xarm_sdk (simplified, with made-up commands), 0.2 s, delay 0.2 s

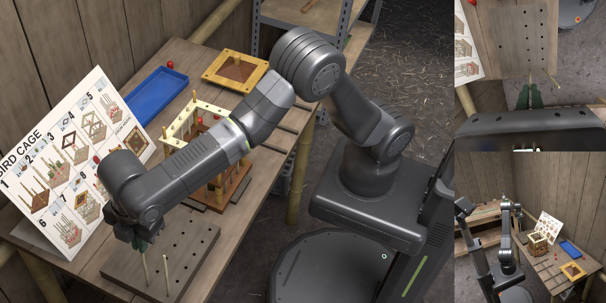R 416 518 177, 0 0 -100, -100 0 0, 6. Base. Camera 10 929 1081, 30 -60 -75, -89 -45 0
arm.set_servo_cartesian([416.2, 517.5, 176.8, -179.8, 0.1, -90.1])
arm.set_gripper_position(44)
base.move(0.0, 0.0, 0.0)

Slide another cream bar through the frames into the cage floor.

arm.set_servo_cartesian([416.2, 517.8, 189.3, -179.8, 0.1, -89.9])
arm.set_gripper_position(0)
base.move(0.0, -0.1, 0.0)
